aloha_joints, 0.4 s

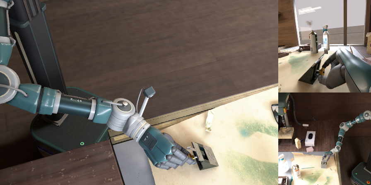R joints 29 45 -55 79 -48 -40 153, 680 -280 37, 79 25 -56, 56 -67 49, 12, tips 14 26 124, 15 63 126, 7 45 63, -10 43 56, -22 42 51. Torso joints 783. Camera 723 -685 810, -27 55 -79, 89 45 1
[0.502, 0.779, -0.958, 1.385, -0.835, -0.699, 2.666, 0.13, 0.014, 0.026, 0.124, 0.015, 0.063, 0.126, 0.007, 0.045, 0.063, -0.010, 0.043, 0.056, -0.022, 0.042, 0.051, 0.783]

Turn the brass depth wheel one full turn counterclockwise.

[0.512, 0.796, -0.956, 1.404, -0.730, -0.675, 2.628, 0.17, 0.015, 0.024, 0.125, 0.015, 0.067, 0.126, 0.007, 0.045, 0.063, -0.010, 0.043, 0.056, -0.021, 0.042, 0.051, 0.784]
